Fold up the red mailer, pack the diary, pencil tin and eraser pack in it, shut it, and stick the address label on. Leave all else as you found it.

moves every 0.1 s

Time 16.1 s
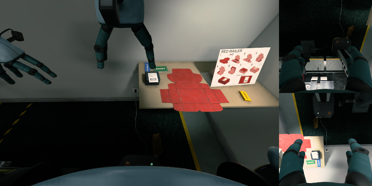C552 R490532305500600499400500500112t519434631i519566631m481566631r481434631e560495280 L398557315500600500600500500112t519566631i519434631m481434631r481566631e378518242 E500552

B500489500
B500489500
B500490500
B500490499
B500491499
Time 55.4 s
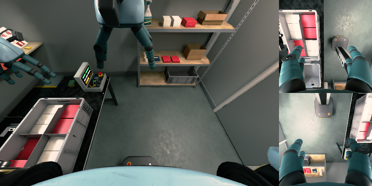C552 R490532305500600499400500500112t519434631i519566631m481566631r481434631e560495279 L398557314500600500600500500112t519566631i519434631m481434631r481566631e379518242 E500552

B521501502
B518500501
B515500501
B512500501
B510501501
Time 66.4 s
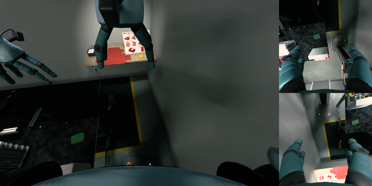C552 R490532306500600499400500500112t519434631i519566631m481566631r481434631e560495277 L398557315500600500600500500112t519566631i519434631m481434631r481566631e379518240 E500552

B555501509
B556501510
B557501510
B557501510
B555501509
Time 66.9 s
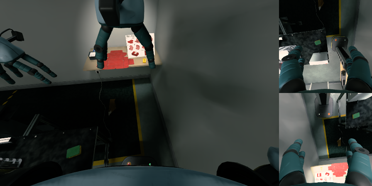C552 R490532305500600499400500500112t519434631i519566631m481566631r481434631e560495276 L398557315500600500600500500112t519566631i519434631m481434631r481566631e379518239 E500552

B552501509
B549500508
B545500508
B540501507
B534501506
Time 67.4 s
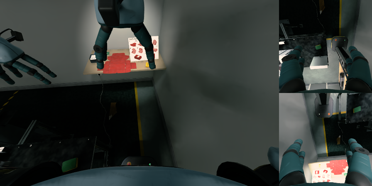C552 R490532305500600499400500500112t519434631i519566631m481566631r481434631e560494277 L398557314500600500600500500112t519566631i519434631m481434631r481566631e379518240 E500552

B527500504
B519500503
B512500502
hold
B504500501
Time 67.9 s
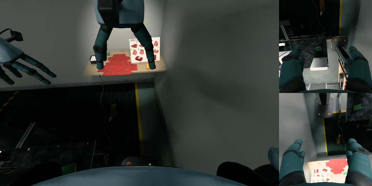C552 R490532305500600499400500500112t519434631i519566631m481566631r481434631e560494279 L398557314500600500600500500112t519566631i519434631m481434631r481566631e379518241 E500552

B508501501
B514501502
B520501502
B526501503
B532502504
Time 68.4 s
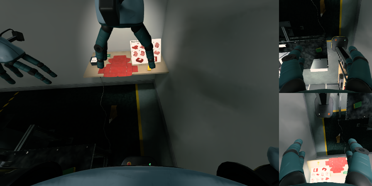C552 R490532306500600499400500500112t519434631i519566631m481566631r481434631e560495279 L398557315500600500600500500112t519566631i519434631m481434631r481566631e379518242 E500552

B537503505
B541503505
B544503506
B548503506
B552503506
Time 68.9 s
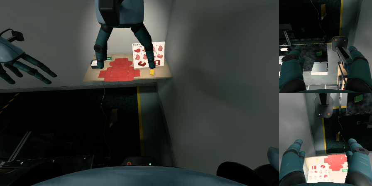C552 R490532306500600499400500500112t519434631i519566631m481566631r481434631e560495280 L398557315500600500600500500112t519566631i519434631m481434631r481566631e379518243 E500552

B555503507
B556504507
B558504507
B559504507
B560504508
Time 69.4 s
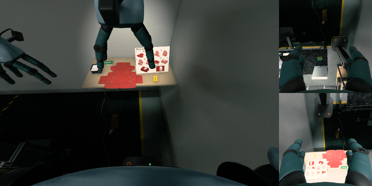C552 R490532305500600499400500500112t519434631i519566631m481566631r481434631e560495280 L398557315500600500600500500112t519566631i519434631m481434631r481566631e379518242 E500552

B559504508
B558504507
B556504507
B555503507
B552503507
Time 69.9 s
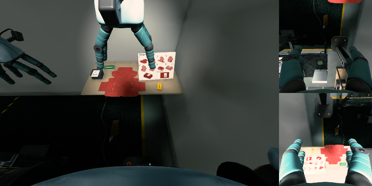C552 R490532305500600499400500500112t519434631i519566631m481566631r481434631e561495276 L398557314500600500600500500112t519566631i519434631m481434631r481566631e379518239 E500552

B549503506
B545503505
B541503505
B537502505
B532502504
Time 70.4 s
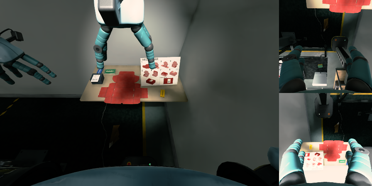C552 R490532305500600499400500500112t519434631i519566631m481566631r481434631e560495279 L398557314500600500600500500112t519566631i519434631m481434631r481566631e379518241 E500552

B527502503
B521502503
B515501502
B509500501
hold
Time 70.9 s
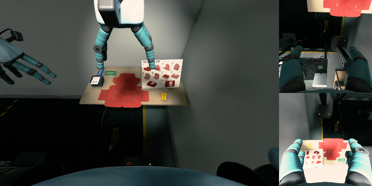C552 R490532305500600499400500500112t519434631i519566631m481566631r481434631e561494278 L398557314500600500600500500112t519566631i519434631m481434631r481566631e379518241 E500552

hold
hold
hold
hold
hold
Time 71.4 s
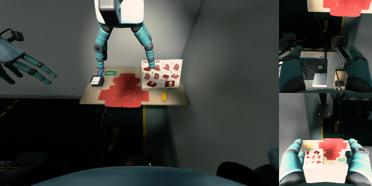C552 R490532305500600499400500500112t519434631i519566631m481566631r481434631e560495280 L398557315500600500600500500112t519566631i519434631m481434631r481566631e379518242 E500552

B503501501
B510503502
B520506504
B530508505
B538511507
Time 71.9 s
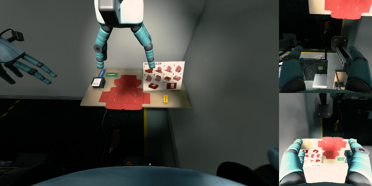C551 R490532306500600500400500500112t519434631i519566631m481566631r481434631e560495280 L398556315500600500600500500112t519566631i519434631m481434631r481566631e379518243 E500552

B545513508
B550515510
B553516510
B553516510
B552515510
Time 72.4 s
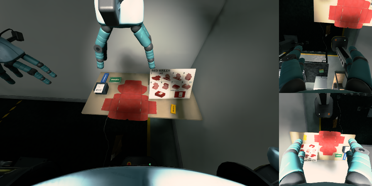C552 R490532305500600499400500500112t519434631i519566631m481566631r481434631e561495276 L398557315500600500600500500112t519566631i519434631m481434631r481566631e380518239 E500552

B548514510
B543513508
B536511506
B527508505
B517505504
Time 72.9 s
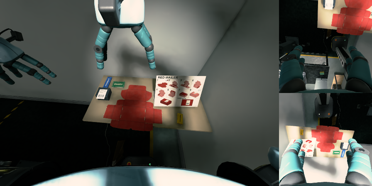C552 R490532305500600499400500500112t519434631i519566631m481566631r481434631e561494277 L398557314500600500600500500112t519566631i519434631m481434631r481566631e380518239 E500552

B508502502
hold
hold
hold
hold
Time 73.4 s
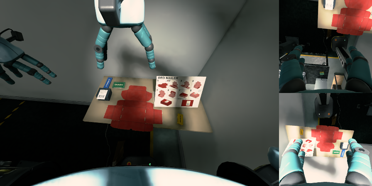C551 R490532305500600499400500500112t519434631i519566631m481566631r481434631e560495281 L398556315500600500600500500112t519566631i519434631m481434631r481566631e378518243 E500552

hold
hold
hold
hold
hold
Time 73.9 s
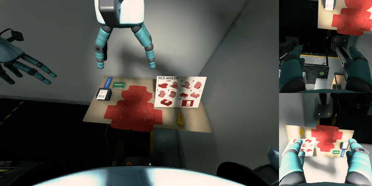C552 R490532305500600499400500500112t519434631i519566631m481566631r481434631e560495280 L398557314500600500600500500112t519566631i519434631m481434631r481566631e379518242 E500552

hold
hold
hold
R501501499 L501501499
R502505498e499506500 L501504498e500505500
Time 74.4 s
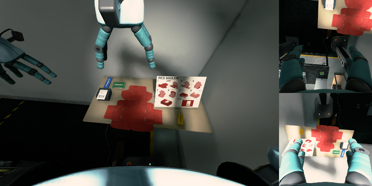C552 R490532305500600499400500500112t519434631i519566631m481566631r481434631e560495279 L398557315500600500600500500112t519566631i519434631m481434631r481566631e379518242 E500552

R502511497e499512500 L502510498e500511501
R502518498e499520500 L502518498e501519501
R501525499e499526501 L502525499e500525501
R501532499e500530502 L501532499e499530500
R501535499e501531502 L501534499e499532500
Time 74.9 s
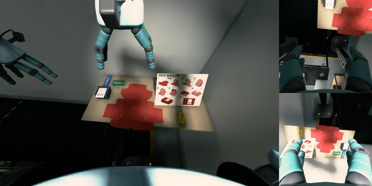C552 R490533305500600499400500500112t519434631i519566631m481566631r481434631e560494280 L398558315500600500600500500112t519566631i519434631m481434631r481566631e379517242 E500552

R501533499e501531502 L501533498e499531500
R502530498e500529501 L501530498e500530500
R502528498e499529501 L502528498e500529501
R502527498e499529500 L502526498e501528501
R502529499e499530501 L502528499e500529501
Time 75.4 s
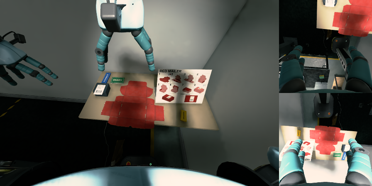C552 R490533305500600499400500500112t519434631i519566631m481566631r481434631e561494280 L398558315500600500600500500112t519566631i519434631m481434631r481566631e378518242 E500552

R501528499e499529500 L501527499e501528501
R501528499e499529501 L501528499e500528501
R501527498e499528500 L501527498e500527500
R502527498e499528501 L501527498e500527500
R502526498e499528500 L501526498e501527501
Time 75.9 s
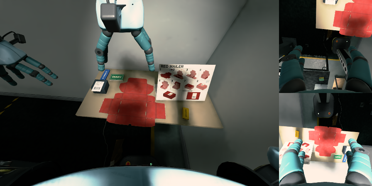C552 R490534305500600499400500500112t519434631i519566631m481566631r481434631e561494280 L398559315500600500600500500112t519566631i519434631m481434631r481566631e378518242 E500552

R502527499e499529500 L501527499e501528501
R501529499e499530500 L501528499e500529501
R501529499e499530501 L501528499e500529501
R501526499e498529500 L501526499e501527501
R501520498e497526499 L501520498e502523501
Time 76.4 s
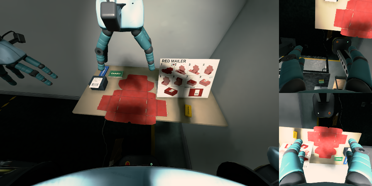C552 R490533305500600499400500500112t519434631i519566631m481566631r481434631e561494280 L398558315500600500600500500112t519566631i519434631m481434631r481566631e378518242 E500552

R501513498e497519499 L502513498e502516501
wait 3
L501500499
hold
hold
R502500499
hold
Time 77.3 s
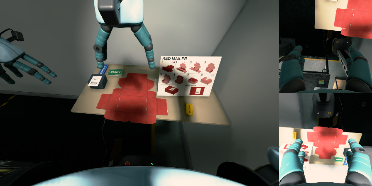C552 R490532305500600499400500500112t519434631i519566631m481566631r481434631e560495280 L398557315500600500600500500112t519566631i519434631m481434631r481566631e379518242 E500552

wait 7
L502500499
L505504501501500497500
L511510504503500491500e497507499
L520518508505501483500e494513497
L530525512507500474500e491519496
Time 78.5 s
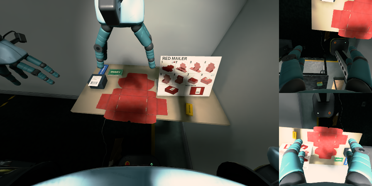C552 R490532305500600499400500500112t519434631i519566631m481566631r481434631e560495280 L401559316508600502600492500112t519566631i519434631m481434631r481566631e378519242 E500552

L542530516510499465500e489527496
L554529522512496457500e487535496
L565525527513492450500e487542498
L572517533513486443500e488548501
L574508539512479438500
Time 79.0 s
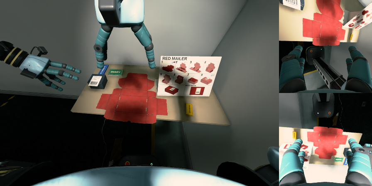C552 R490532305500600499400500500112t519434631i519566631m481566631r481434631e560495280 L423570326559579518580440501112t519566631i519434631m481434631r481566631e374532241 E500552

L571502545508472435500
L565500549502466435500e497565511
L557506552493461439500e503563518
L550519551483458445500e508560522
L546535545474458455500e513555527
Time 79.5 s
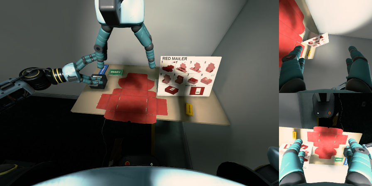C552 R490532305500600499400500500112t519434631i519566631m481566631r481434631e560495280 L448570346583514554503402519112t519566631i519434631m481434631r481566631e373556245 E500552

L544553534467460468500e516548530
L543567518462464483500e518539531
L542576500459471497500e518529532
L539580480458478510500
L535579462458487519500
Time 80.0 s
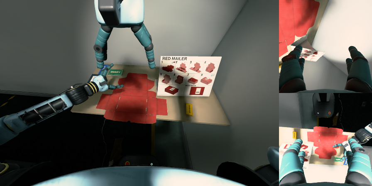C552 R490532305500600499400500500112t519434631i519566631m481566631r481434631e560495280 L463595354554528579462424553112t519566631i519434631m481434631r481566631e379571257 E500552

L528574447460494526500
L520565438463501530500e515503529
L512555433466506531500e514500527
L505543434470509530500e513497525
L499532440474510527500e512497522
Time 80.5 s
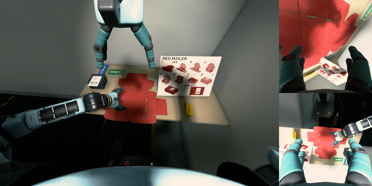C552 R490532305500600499400500500112t519434631i519566631m481566631r481434631e560495280 L470620334535574558482445582112t519566631i519434631m481434631r481566631e384573267 E500552

L496523450479510523500e510497518
L495515461484508518500e508498514
L496509475489506512500
L498504486
hold
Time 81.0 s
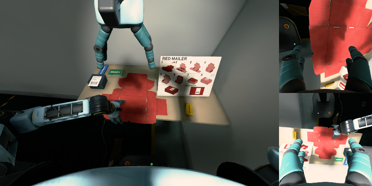C552 R490532305500600499400500500112t519434631i519566631m481566631r481434631e560495280 L468629316517593533504465594112t519566631i519434631m481434631r481566631e387572272 E500552

hold
hold
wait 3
L501498499
hold
hold
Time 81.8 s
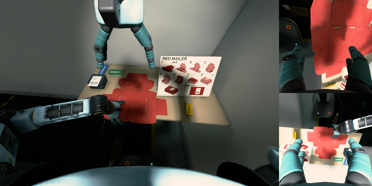C552 R490532305500600499400500500112t519434631i519566631m481566631r481434631e560495280 L468629316517593532505466594112t519566631i519434631m481434631r481566631e387572272 E500552

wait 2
R501501500
R500504505500500501500
R499511516501500502500e499512513
R498521530501500503500e499522523
R497534545501500504500e498533532
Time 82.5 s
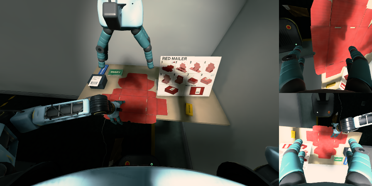C552 R489535310498600499400498500112t519434631i519566631m481566631r481434631e560497283 L468629316517593533505466594112t519566631i519434631m481434631r481566631e387572273 E500552

R497548557501500505500e498544539
R498564566502501505500e498556542
R500579570502502505500e498568543
R503595570502504504500e497579540
R508608565502505503500e500586533
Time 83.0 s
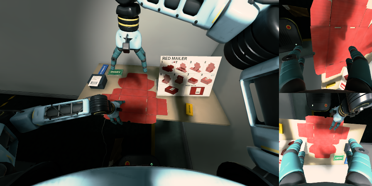C552 R488559335492600500400492501112t519434631i519566631m481566631r481434631e558519299 L468629316517593532505466594112t519566631i519434631m481434631r481566631e387572272 E500552

R513618555502505501500e499590525
R518624543502505499500e500590515 Le499500500
R521624529501505496500e499586505
R523618516501504495500e499579498
R523605506500503494500e500569491
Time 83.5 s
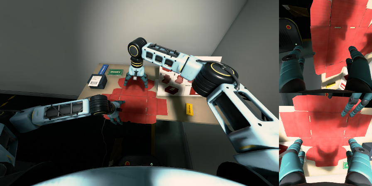C552 R494606352494600500401494508112t519434631i519566631m481566631r481434631e557553305 L468629315517593532505466594112t519566631i519434631m481434631r481566631e387572272 E500552

R521588498500502494500e500556489
R517566495e499542491
R512542494e500527494
hold
R503508497501500499500
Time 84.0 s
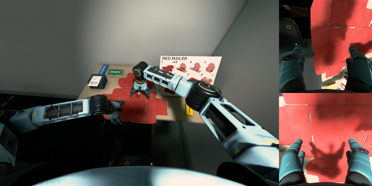C552 R500632351499600500400499510112t519434631i519566631m481566631r481434631e558569302 L468629316517593532505466594112t519566631i519434631m481434631r481566631e387572272 E500552

hold
hold
hold
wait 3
R502499498
hold
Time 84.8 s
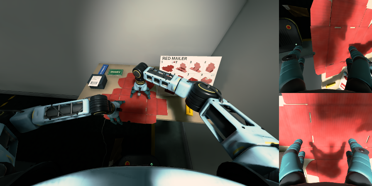C552 R500633351500600500400500510112t519434631i519566631m481566631r481434631e558570302 L468629316517593532505466594112t519566631i519434631m481434631r481566631e387572272 E500552

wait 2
R501499499
hold
L501500499t500498500i500502500m500502500r500498500
R501506499 L502512499t500488500i500512500m500512500r500488500
R501517499 L502529499t500488500i500512500m500512500r500488500
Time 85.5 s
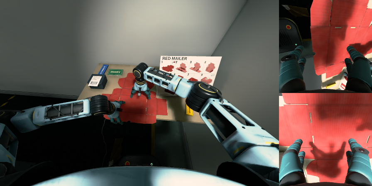C552 R500633351500600500400500510112t519434631i519566631m481566631r481434631e558570302 L468630316517593533505466594102t519558632i519441632m481441632r481559632e387572272 E500552

R501527499 L502533499501499501500t500489500i500511500m500511500r500489500
R501531499 Lt500489500i500511500m500511500r500489500
R501530499 Lt500489500i500511500m500511500r500489500
R501527498 L501503498500500500500t500491500i500510500m500510500r500490500
R501521498 Li500508500m500508500r500492500
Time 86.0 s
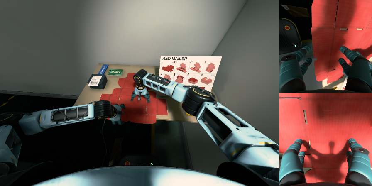C552 R500645351500600500400500510112t519434631i519566631m481566631r481434631e555574300 L468638316516593533504466594070t519542631i519456631m481456631r481544632e388576272 E500552

R501517498 Lt500500499i500500499m500500499r500500499
R501511499 Lt500495500i500507500m500507500r500493500
Lt500484498i500522497m500522497r500478497
Lt500499500i500501500m500501500r500499500
Lt500505500
